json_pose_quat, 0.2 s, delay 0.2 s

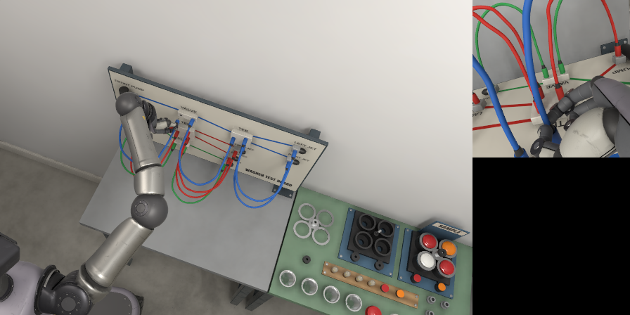R 592 -303 329, 27 -89 -38, 8 41 -91, 0, tips 15 31 90, 16 45 92, 5 38 53, -9 36 47. Base. Camera -23 -455 1443, 45 -3 -89, 15 -98 11
{"arm": {"position": [0.592, -0.303, 0.329], "rotation": [0.135, -0.043, 0.828, -0.542], "gripper": 0.000, "thumb": [0.015, 0.031, 0.090], "index": [0.016, 0.045, 0.092], "middle": [0.005, 0.038, 0.053], "ring": [-0.009, 0.036, 0.047]}, "base": [0.000, 0.000, 0.000]}

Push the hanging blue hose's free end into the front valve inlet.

{"arm": {"position": [0.600, -0.304, 0.330], "rotation": [0.128, -0.012, 0.835, -0.536], "thumb": [0.017, 0.045, 0.082], "index": [0.019, 0.032, 0.083]}}
